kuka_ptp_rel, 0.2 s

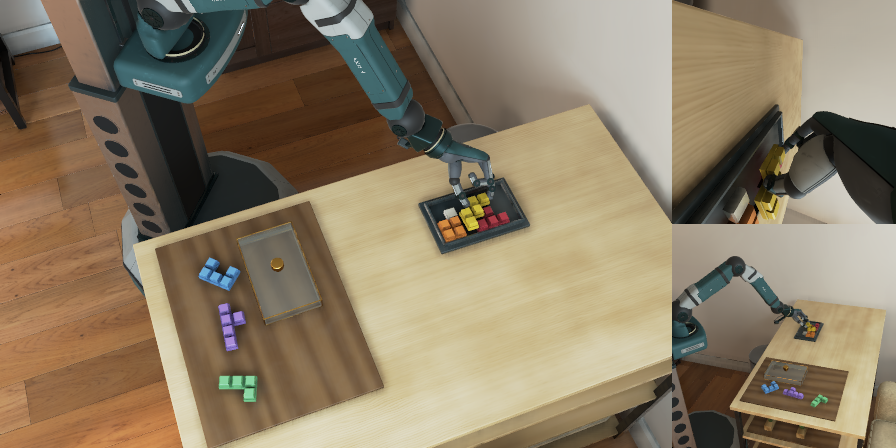R joints 4 56 93 -26 -60, 751 -68 42, 46 -55 -69, 77 64 0, 23, tips 15 20 124, 15 73 126, 7 43 69. Torso joints 618. Base. Camera 788 -967 1372, -19 48 -86, 94 34 -2

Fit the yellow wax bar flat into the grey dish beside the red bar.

PTP_REL {A1 0.01, A2 0.51, A3 -0.20, A4 -0.31, A5 0.00}
GRIP(8.5)
